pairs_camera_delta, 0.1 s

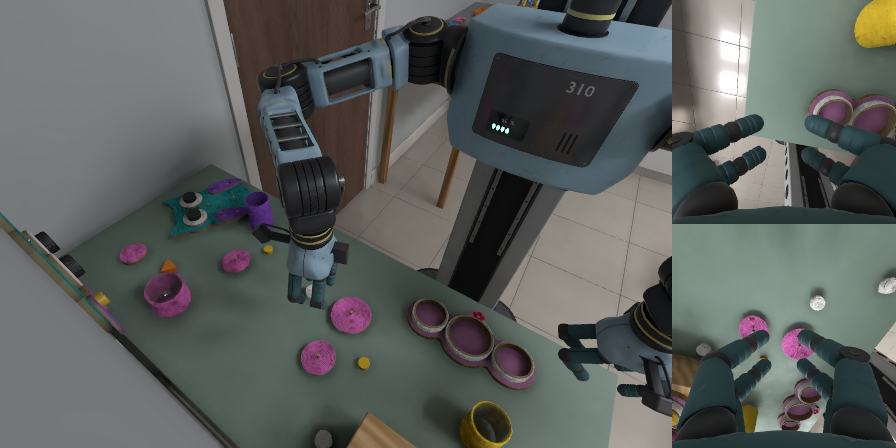R -34 107 574, 0 69 72, 27 -70 67, 29, tips 19 -23 131, 19 23 131, -19 23 131, -19 -23 131. L 382 221 503, 1 70 72, -92 -28 28, 35, tips 18 26 110, 19 -26 110, -19 -25 110, -19 26 110. Base. Camera 618, -1 -70 -72

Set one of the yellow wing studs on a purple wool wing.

R: position x=+64 y=+57 z=-23 rotation rx=-0.6 ry=+6.8 rz=+6.7 grip=-1 thumb thumb_x=+0 thumb_y=+0 thumb_z=+0 index index_x=+0 index_y=+0 index_z=+0 middle middle_x=+0 middle_y=+0 middle_z=+0 ring ring_x=+0 ring_y=+0 ring_z=+0 | L: position x=+0 y=+0 z=+0 rotation rx=+0.1 ry=-0.1 rz=+0.0 grip=-1 thumb thumb_x=+0 thumb_y=+0 thumb_z=+0 index index_x=+0 index_y=-1 index_z=+0 middle middle_x=+0 middle_y=+0 middle_z=+0 ring ring_x=+0 ring_y=+0 ring_z=+0 | base forward=+0 left=+0 turn_left=+0.0
